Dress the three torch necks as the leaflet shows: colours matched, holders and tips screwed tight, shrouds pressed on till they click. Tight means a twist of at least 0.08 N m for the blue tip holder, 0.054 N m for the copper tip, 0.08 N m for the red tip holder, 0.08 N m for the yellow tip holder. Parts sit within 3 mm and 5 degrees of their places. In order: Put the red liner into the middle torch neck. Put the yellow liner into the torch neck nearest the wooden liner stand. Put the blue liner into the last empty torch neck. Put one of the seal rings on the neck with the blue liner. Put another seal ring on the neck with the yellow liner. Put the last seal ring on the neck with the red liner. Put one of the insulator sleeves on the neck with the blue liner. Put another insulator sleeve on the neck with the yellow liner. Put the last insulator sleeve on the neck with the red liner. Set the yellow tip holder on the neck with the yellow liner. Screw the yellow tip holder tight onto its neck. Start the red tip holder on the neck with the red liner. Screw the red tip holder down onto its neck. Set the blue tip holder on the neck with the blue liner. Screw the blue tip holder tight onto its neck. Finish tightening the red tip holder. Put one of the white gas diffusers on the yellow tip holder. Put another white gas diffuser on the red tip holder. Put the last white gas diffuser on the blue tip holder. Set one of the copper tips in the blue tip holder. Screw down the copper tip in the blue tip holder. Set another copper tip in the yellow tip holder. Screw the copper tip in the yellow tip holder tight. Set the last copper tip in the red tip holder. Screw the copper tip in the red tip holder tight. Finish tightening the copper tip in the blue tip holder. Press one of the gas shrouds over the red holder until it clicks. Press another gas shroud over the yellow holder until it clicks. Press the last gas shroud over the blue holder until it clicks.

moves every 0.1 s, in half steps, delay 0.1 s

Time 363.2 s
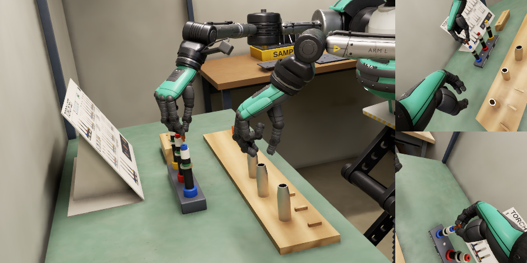C519 R479586505500600500426500432001t515539624i524556625m506553625r490541558l478541553e541548594 L520586462500600500595500469018t515469624i524437625m507437625r490460566l478461559e623549431

R499508502
R502502501
hold
hold
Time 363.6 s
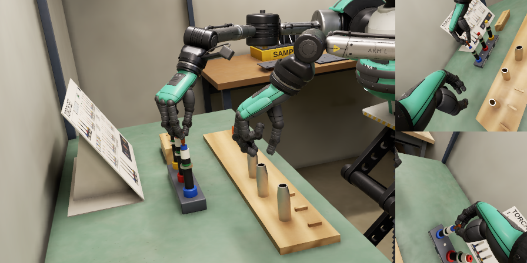C519 R479588505499600498426498432001t515539624i524556625m506553625r490541558l478541553e540548595 L520586462500600500595500469018t515469624i524437625m507437625r490460566l478461559e623549431

R501500503
R500500504
R499500504
R496500500
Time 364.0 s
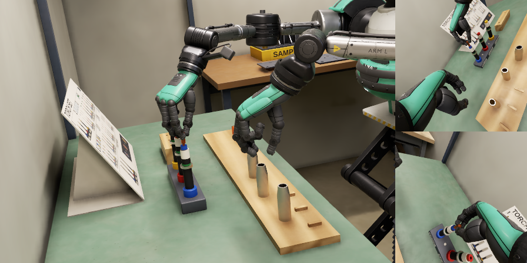C519 R479588506499600498426498432001t515539624i524556625m506553625r490541558l478541553e540548596 L520586462500600500595500469018t515469624i524437625m507437625r490460566l478461559e623549431

R497500497
R500498496
R499500497
R502502501
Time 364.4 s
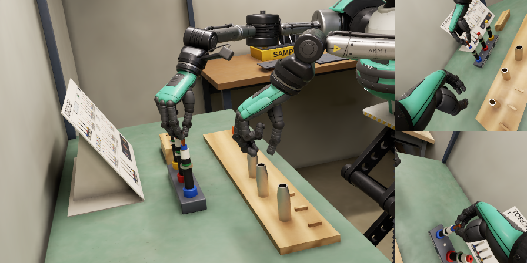C519 R479588505499600499426499432001t515539624i524556625m506553625r490541558l478541553e540548595 L520586462500600500595500469018t515469624i524437625m507437625r490460566l478461559e623549431

R504504501
R501504503
hold
hold
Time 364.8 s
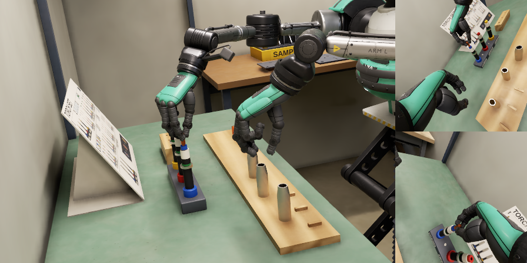C519 R479589505499600498426498432001t515539624i524556625m506553625r490541558l478541553e540549595 L520586462500600500595500469018t515469624i524437625m507437625r490460566l478461559e623549431

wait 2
R500502500500504500500t501503499i499498499m500499500
R500502500500508500500t500499500i500499500m500500501
Ri500501500m500501500
Rt500498500i500502500m500502500
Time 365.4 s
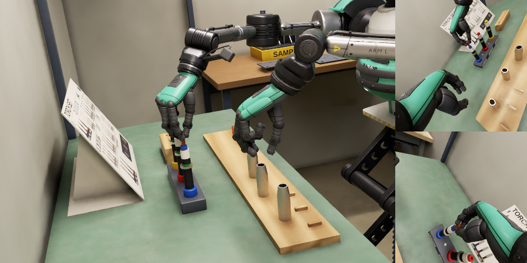C519 R479589505499600498425498434001t515538624i524556625m506553625r490541558l478541553e540549595 L520586462500600500595500469018t515469624i524437625m507437625r490460566l478461559e623549431

Rt500498500i500503500m500503500
Rt500497500i500503500m500504500
Rt500494500i500506500m500508500r500500502l500500502
Ri500504500m500507500r500498503
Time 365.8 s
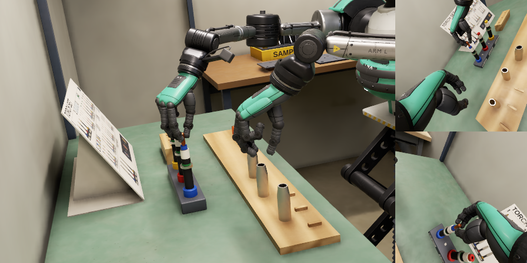C519 R479589505499600498424498435007t515536624i524559626m506556625r490541558l478541553e540549595 L520586462500600500595500469018t515469624i524437625m507437625r490460566l478461559e623549431

Rr500497504l501497503
R500496500m500502500r500498503l501498503 L499498502500498500500
R500482500r500500502l501499504 L496496505500490500500
R501468503r500500502 L489494511500482500500
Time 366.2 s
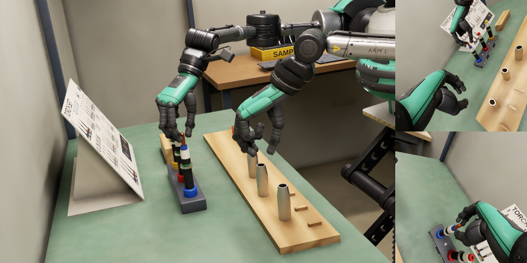C519 R479589505499600498424498435017t515531624i524563626m506563625r490539562l479539556e540548595 L520586462500600500595500470018t515469624i524437625m507437625r490460566l478461559e623549431

R503462514r500500502l500500502 L479492522500474500500
R503466531r500500502 L471490532500466500500
R506476564r500501501e491486569 L464488538500464500500
R508486593502500501500r500501501e491490597 L460488543499462502500
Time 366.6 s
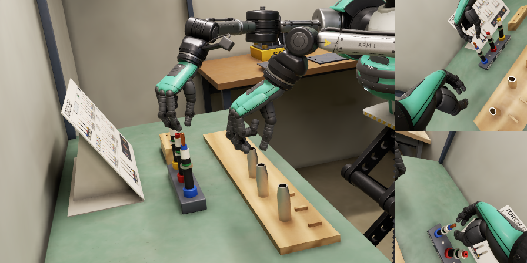C519 R480583508499600498424498435017t515531624i524563626m506563625r490539565l479539559e540546598 L516585466501600500599499487018t515469624i524437625m507437625r490460566l478461559e618547432

R508494608r500501501e497498610 L460488545497462501500
R511500611e504504608 L462488543497462501500
R511502611501498498500e512506605 L461488541500464500500
R512504609e518510599 L461488541500464500500
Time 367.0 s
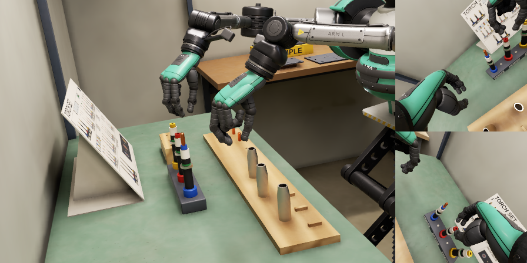C519 R481581529498600499424498435017t515531624i524563626m506563625r490540566l479539559e539545620 L508582475500600500599500515018t515469624i524437625m507437625r490460566l478461559e606542437

R512506609e527510598 L461488541499462502500
R511508611e532508591 L461488541499462502500
R511508611501498496500 L460490543500462500500
R511508611 L460490543500464500500
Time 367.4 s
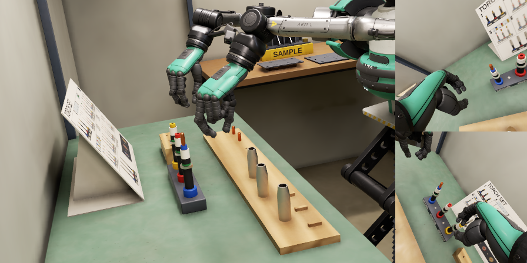C519 R484582551498600499424498435017t515531624i524563626m506563625r490540566l479539559e545547641 L499580483500600500591500541018t515469624i524437625m507437625r490460566l478461559e593537445

R510508611 L458488542497464501500
R510508609 L461490541497464501500e445484567
R512508609503498499500 L461494541500462500500e446482576
R512508609 L461496541500462500500e449494577
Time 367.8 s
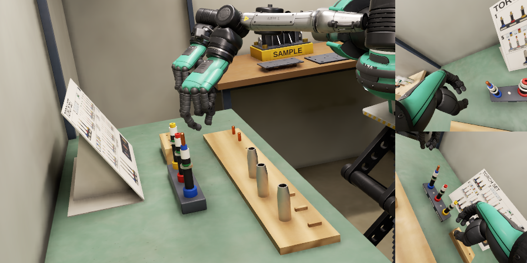C519 R486584574499600499425499434017t515531624i524563626m506563625r490540566l479539559e554550658 L491578492500600500577500563018t515469624i524437625m507437625r490460566l478461559e580534458

R511506607 L461500541499464502500e450500582
R509508600 L464508540499466502500
R507502578 L468514533499476502500
R506504552 L478524524
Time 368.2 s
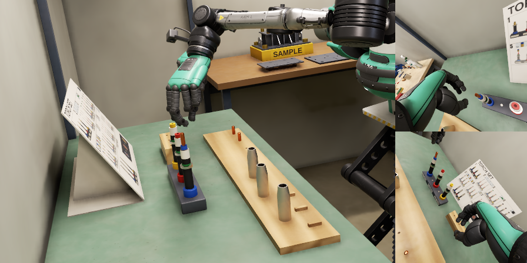C519 R488585597499600500425499433017t515531624i524563626m506563625r490540566l479539559e567552670 L483578500500600501558500582018t515470624i524437625m507437625r490460566l478461559e570533475

R502502522 L487518512
R500500504 L495508502500500500500
hold
hold
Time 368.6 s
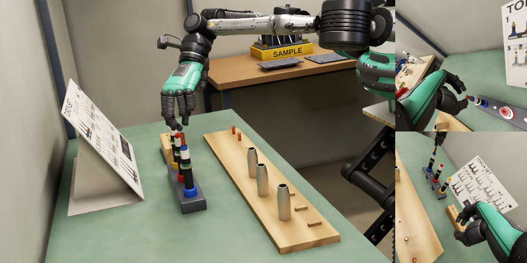C519 R489586604500600500426500433017t515531624i524563626m506563625r490540566l479539559e570553672 L479582504500600500554500584018t515470624i524437625m507437625r490460566l478461559e567536482

L501498503
hold
hold
hold
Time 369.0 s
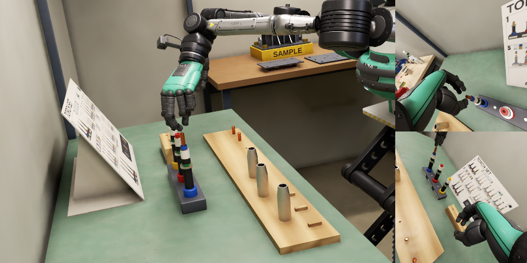C519 R489586604500600500426500433017t515531624i524563626m506563625r490540566l479539559e570553672 L479582504500600500554500584018t515470624i524437625m507437625r490460566l478461559e567536482

L500510500499500502500
L501522503
L501528503
L502524501t500498500i500502500m500503500
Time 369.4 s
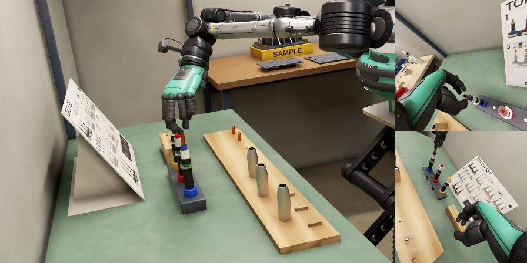C519 R489586604500600501426500433017t515531624i524563626m506563625r490540566l479539559e570553672 L479585504499600500554500584018t515470624i524437625m507437625r490460566l478461559e567537481

L501516498t500496500i500504500m500505500
L501510498m500505500
Lt500497500i500504500m500505500
Lt500497500i500504500m500505500
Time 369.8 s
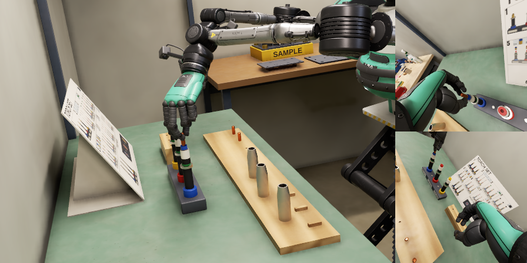C519 R489586603500600501426500433017t515531624i524563626m506563625r490540566l479539559e570553672 L479588504499600500554500584011t515466624i524441625m507441625r490460566l478461559e566538481

Lt500497500i500504500m500505500
Lt500497500i500504500m500500499
Lt500497500i500504500m500499499
Lt500501500i500505500
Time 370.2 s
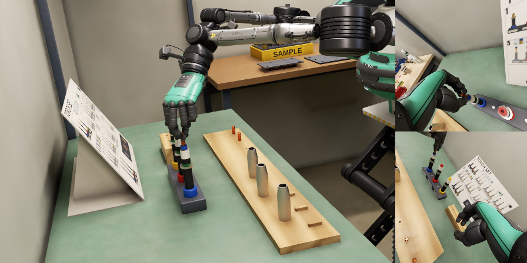C519 R489586603500600501426500433017t515531624i524563626m506563625r490540566l479539559e570553672 L479588504499600500554500584005t515463624i524445625m507443625r490460566l478461559e566538481

L501500503t500498499i499501499m499503499
L501500503t500493497i499503498m499507498r500499498l501499498
Lt501488496i498504497m499508497r500500497
Lt501492498i499504498m500506498l501499497
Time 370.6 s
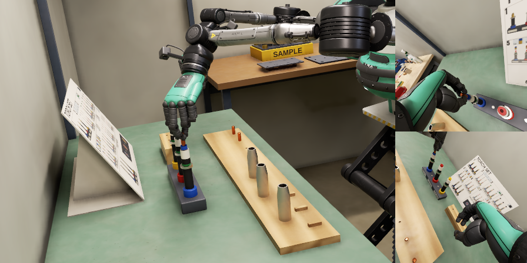C519 R489586603500600501426500433017t515531624i524563626m506563625r490540566l479539559e570553672 L479588504499600500554500584001t515461623i523446625m506445625r490460564l479460558e566538481

Lr500500497
Lt500494498r500500497l500500498
L502498501500522500500r500500497l500500498
L502498501500562500500r500500497l500500498e525490441
L504498500501592498500
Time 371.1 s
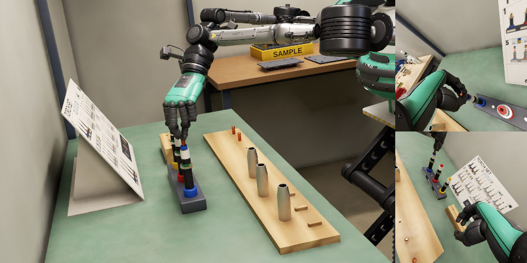C519 R489586604500600500426500433017t515531624i524563626m506563625r490540566l479539559e570553672 L479588504500600500558500581001t516461623i524446625m506444625r490460561l479460555e567538479

L504498500501604498500t500493498r500499497l500499498
L502500501500604500500t500492497l500499498e541522426
L502498501502604501500t500490497i499505498m500506497l500499498
L502498501503604499500t500489496i499506498m500507497r500499499l500499498
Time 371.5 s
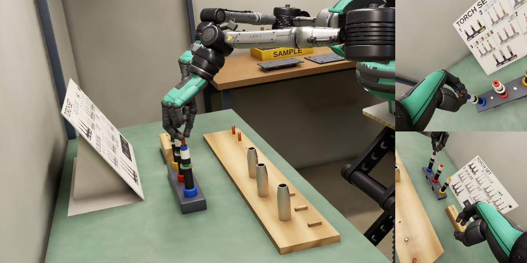C519 R489586603500600501426500433017t515531624i524563626m506563625r490540566l479539559e570553672 L480588504500600499597500524000t516461623i524446625m506445625r490459558l478459553e575540463

L500498500502602501500
L500498500502600501500r499499499
L499498502500600500500r499499499e476532525
L499498502500594500500
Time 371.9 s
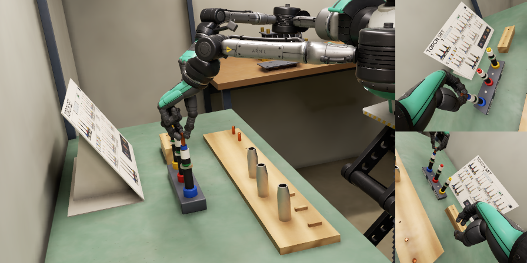C519 R489586603500600501426500433017t515531624i524563626m506563625r490540566l479539559e570553672 L480588503500600500588500453000t516461623i524447625m506445625r490458557l478458551e577548458

L499498502502582501500
L499498502500570500500
L499496502500560500500t500491497i499503499m500504498r500499500
L501496503498542499500t500497499i500501500m500501500r500499500
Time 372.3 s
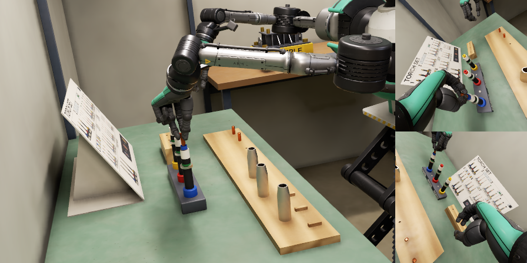C519 R489586603500600501425500433017t515531624i524563626m506563625r490540566l479539559e570553672 L479588503499600500546500411000t517461624i524447625m506446625r490458556l478458551e569552469

L501498503498522499500t499500500i500499500m500499500r500501500
L502498501498504499500t499501500m500498500r500501500
L502498501498490499500t499501500i500498500m500497500
L501500498498468499500t499501499i500497500m500496500
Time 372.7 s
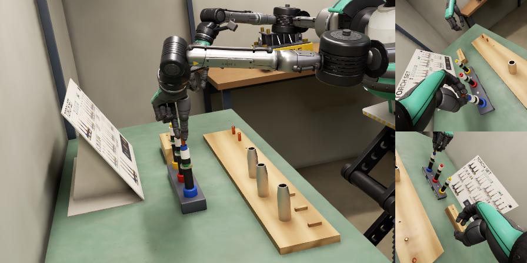C519 R489586604500600501425500433017t515531624i524563626m506563625r490540566l479539559e570553672 L479588503499600501528501404004t517464624i524446625m506445625r490458556l478458551e565551479

L501500498498448499500t499501499e539502421
L503500499500438500500
L504498501502428501500
L504498501500416500500i500498500m500498500r500501502l500501502e543476443
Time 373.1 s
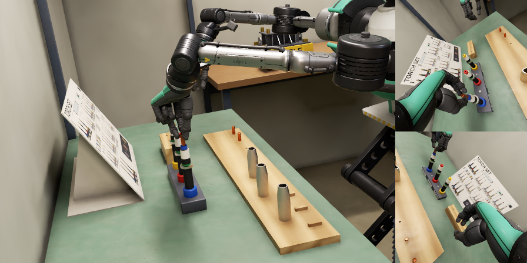C519 R489586603500600500425500433017t515531624i524563626m506563625r490540566l479539559e570553672 L479588503500600499557499418009t516466624i524443625m506441625r490458556l478458551e571551466

L503498503499406502500i500497500r500501504l500501503
L503500503500402500500t499501501l501503504
L501498503502400501500r500501506l501501505e506452507
L501498503500396500500i500499501
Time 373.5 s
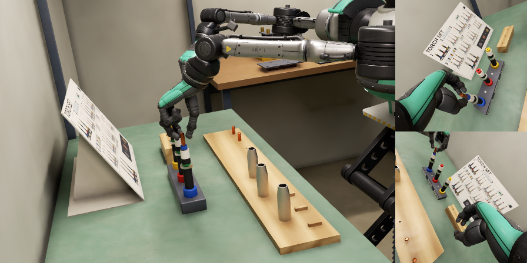C519 R489586603500600500425500433017t515531624i524563626m506563625r490540566l479539559e570554672 L480588504500600499595499469011t516466624i524441625m506440625r490459559l478460554e578545458

L500498504499394502500r500500504l500500503
L499500504497392501500r500500502e462474567
L497498503498390499500r500500502l500500502
L497498503498390499500
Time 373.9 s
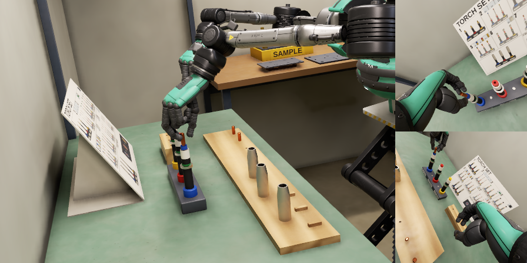C519 R489586603500600501426500433017t515531624i524563626m506563625r490540566l479539559e570553672 L480588504500600500591500542013t515467624i524440626m506439625r490460565l478461558e574537466

L499498504498394499500t500496500i500505500m500504500l501500501e456502612
L501498503498406499500t500495500i500506500m500505500
L499496502498416499500i500507500m500505500
L501498503499434497500t499495500i499507500m500500499
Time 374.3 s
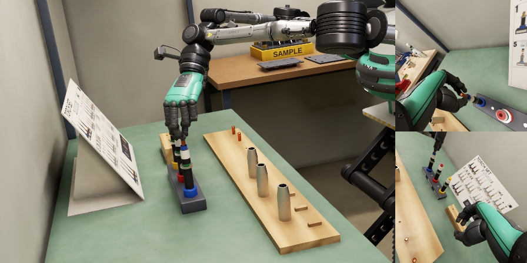C519 R489586604500600501426500433017t515531624i524563626m506563625r490540566l479539559e570554672 L479588504499600500539500592007t516464624i524443626m507442626r490460566l479461559e565538487

L502500505501464498500t500498499i499502499m500502499
Lt501494498i499503498m499505498r500500499l500500499
Lt501490496i499504497m499509497r500500497l500500497
L504500501t501491497
